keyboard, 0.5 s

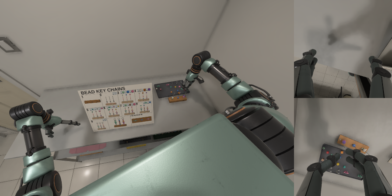R 300 550 495, 0 100 0, -82 0 -57, 12, tips 0 -15 146, 12 14 147, -12 15 147. L -512 610 198, 0 100 0, 90 0 44, 126, tips 0 75 145, 12 -74 147, -12 -74 147. Base. Camera 1486, 0 81 58, 100 0 0

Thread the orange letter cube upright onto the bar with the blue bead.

R> a6 f12 w12 e47
